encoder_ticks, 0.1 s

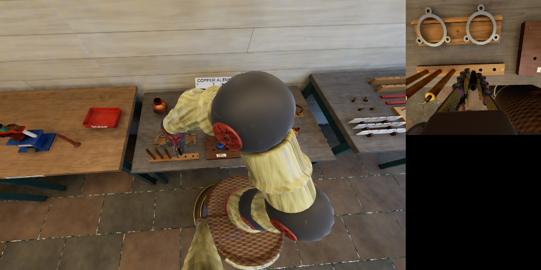R joints -43 0 36 110 1 33 42, 349 301 111, 1 2 -100, 1 -100 -2, 14. Torso joints 120. Base. Camera 38 192 872, 47 -3 -88, -6 -100 0
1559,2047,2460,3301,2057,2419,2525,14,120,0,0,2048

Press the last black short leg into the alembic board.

1629,2009,2465,3343,2050,2414,2461,0,120,0,0,2048
